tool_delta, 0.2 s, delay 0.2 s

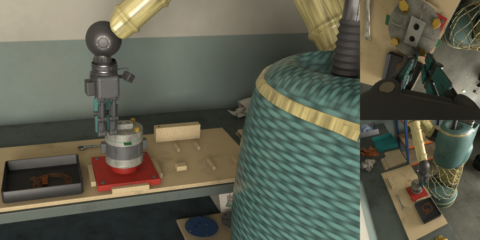R -178 464 1051, -1 100 -1, 39 -1 -92, 19. Base. Camera 642, 1 38 92, 100 -3 0

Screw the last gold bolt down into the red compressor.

R511516500500501392501 B500500500
